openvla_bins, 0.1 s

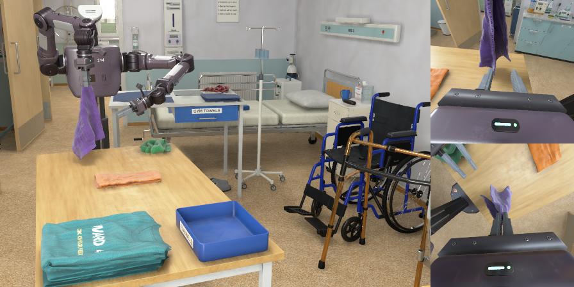R -581 -267 2134, -1 96 26, -9 26 -96, 3. L -462 -140 2271, -87 45 -21, -35 -25 90, 39. Base. Camera 1530, 0 -96 -27

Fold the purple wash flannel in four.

128 128 128 128 128 128 0 125 128 128 130 126 129 91 128 128 128
